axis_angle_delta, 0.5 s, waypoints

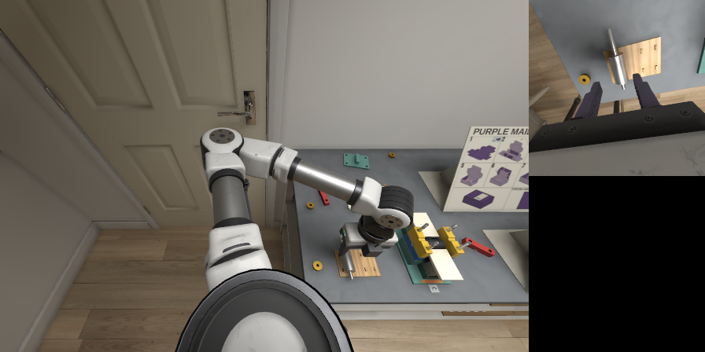R 461 -243 98, -1 1 -100, 1 -100 -1, 52. Base. Head 0 50. Camera 247 0 671, 64 0 -77, 0 -100 0

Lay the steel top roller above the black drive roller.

position: -0.1 -0.3 -7.2; rotation: -0.24 -0.22 0.95 0.8
